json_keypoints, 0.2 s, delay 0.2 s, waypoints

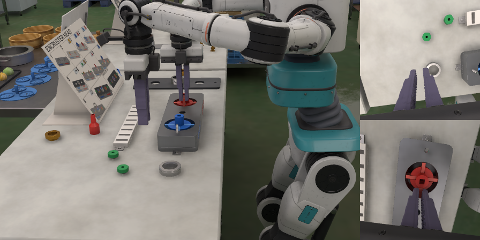R 403 19 82, 0 0 -100, -100 0 0, 7. L 461 400 174, 0 0 -100, 0 -100 0, 15. Base. Camera 249 1441 633, 11 -91 -41, -99 -10 -4
{"right": {"points": [403.0, 18.7, 201.7, 416.0, 18.7, 81.7, 389.3, 18.6, 81.8]}, "left": {"points": [460.5, 400.2, 293.7, 461.0, 382.9, 173.7, 461.1, 417.6, 173.7]}, "base": [0.0, 0.0, 0.000]}

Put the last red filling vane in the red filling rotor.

{"right": {"points": [402.7, 18.8, 200.3, 412.5, 18.8, 80.3, 392.5, 18.6, 80.3]}, "left": {"points": [460.4, 399.2, 292.9, 460.9, 381.9, 172.9, 461.1, 416.6, 172.9]}, "base": [0.0, 0.1, 0.000]}
